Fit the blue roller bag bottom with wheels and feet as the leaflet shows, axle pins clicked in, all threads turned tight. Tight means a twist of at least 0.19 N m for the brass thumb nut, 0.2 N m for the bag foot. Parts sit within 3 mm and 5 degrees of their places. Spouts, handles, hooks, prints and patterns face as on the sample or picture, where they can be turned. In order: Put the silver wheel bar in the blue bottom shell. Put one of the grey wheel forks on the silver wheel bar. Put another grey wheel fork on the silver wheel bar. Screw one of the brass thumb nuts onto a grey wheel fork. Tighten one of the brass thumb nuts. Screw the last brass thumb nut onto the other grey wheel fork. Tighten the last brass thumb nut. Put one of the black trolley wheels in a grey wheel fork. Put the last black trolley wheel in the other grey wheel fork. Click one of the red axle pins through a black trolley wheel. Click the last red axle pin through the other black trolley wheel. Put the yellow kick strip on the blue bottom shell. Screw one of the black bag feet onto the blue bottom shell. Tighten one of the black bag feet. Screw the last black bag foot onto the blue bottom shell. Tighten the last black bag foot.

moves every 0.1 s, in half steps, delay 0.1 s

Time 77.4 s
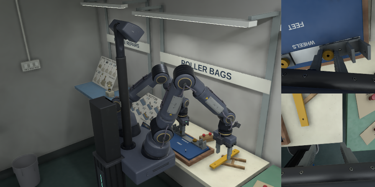C523 R602715542500600500557500418058e548600532 L564743649500600500473500596026e527623616

hold
hold
L496502502500548500500
L496502502500598500500
L496502502500628500500
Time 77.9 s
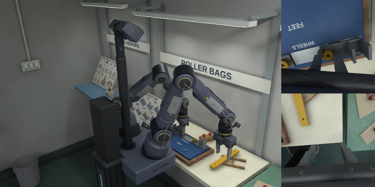C523 R602715542500600500557500418058e548600532 L564743649500600500482500598026e527623618

L496502502500628500500
L497502501500630500500
L497502501500628500500
L497502501500628500500
